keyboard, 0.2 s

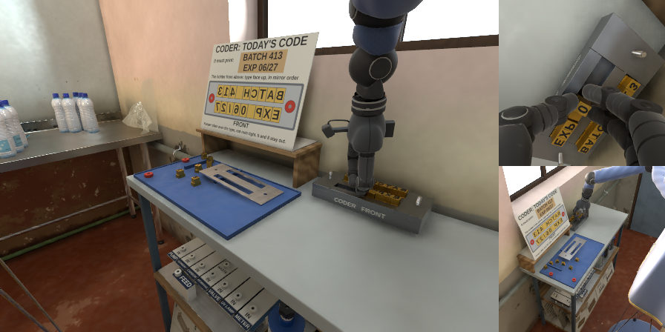R 254 252 522, 14 97 19, 25 -22 94, 6, tips 0 -16 176, 15 10 176, -15 17 178. Base. Camera 320, -1 36 93, 100 2 0

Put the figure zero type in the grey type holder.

> d1 f2 s1 k2 j2 x6
